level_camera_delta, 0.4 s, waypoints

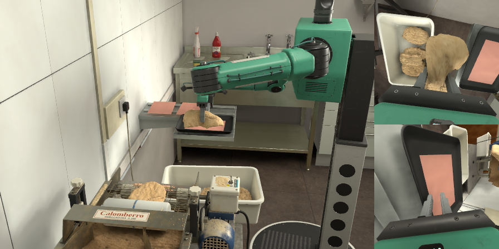R 101 766 1947, -12 67 -73, -10 -74 -66, 20. L 66 652 1623, -1 100 0, 14 0 99, 43. Base. Camera 1680, 0 39 92, 100 1 0

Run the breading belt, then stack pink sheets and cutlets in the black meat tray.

R501493507500500500510 L501499509500500500498 B500500500
